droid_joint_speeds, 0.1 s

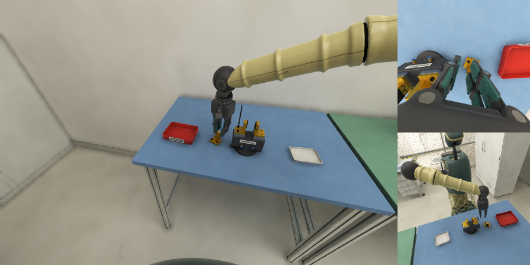R joints 130 25 53 109 115 64 99, 700 -33 121, 11 -2 -99, 51 86 4, 24. Torso joints 539. Base. Camera 136 8 549, 77 8 -63, 10 -99 0

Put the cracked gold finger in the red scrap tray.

[0.43, 0.29, -0.07, 0.50, -0.43, -0.07, -0.07, 0.79, 0.000, 0.000, 0.000, 0.00]
